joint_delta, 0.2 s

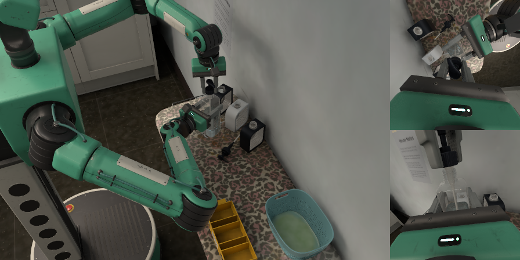R joints 65 37 -102 117 -39 -61 -75, 600 -29 917, 90 44 0, 44 -90 1, 56. L joints 97 12 -92 87 -83 90 146, 586 -36 997, 0 0 -100, -95 31 0, 31. Torso joints 599. Base. Camera 235 -1018 1882, 19 67 -72, 94 -34 -6

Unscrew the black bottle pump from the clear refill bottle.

R501500500501501500499494 L530499520491526530496469 B500500500
